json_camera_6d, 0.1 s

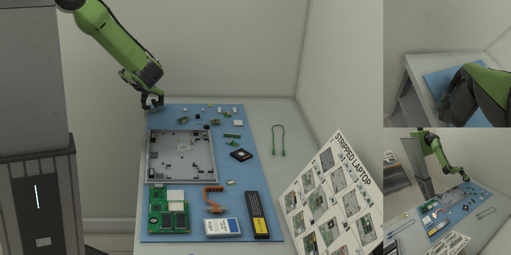R -163 -77 2069, -3 87 50, 81 -27 52, 8, tips 18 30 106, 18 64 108, 6 44 74, -10 40 66. Base. Camera 978, 4 -87 -49
{"arm": {"position": [-0.163, -0.077, 2.069], "rotation": [-0.581, -0.418, 0.698, 0.813, -0.268, 0.517], "gripper": 0.008, "thumb": [0.018, 0.030, 0.106], "index": [0.018, 0.064, 0.108], "middle": [0.006, 0.044, 0.074], "ring": [-0.010, 0.040, 0.066]}, "base": [0.000, 0.000, 0.000]}

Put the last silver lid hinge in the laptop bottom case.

{"arm": {"position": [-0.163, -0.074, 2.071], "rotation": [-0.580, -0.423, 0.696, 0.814, -0.265, 0.517], "gripper": 0.008, "thumb": [0.018, 0.030, 0.106], "index": [0.018, 0.064, 0.108], "middle": [0.006, 0.043, 0.075], "ring": [-0.010, 0.040, 0.066]}, "base": [0.000, 0.000, 0.000]}
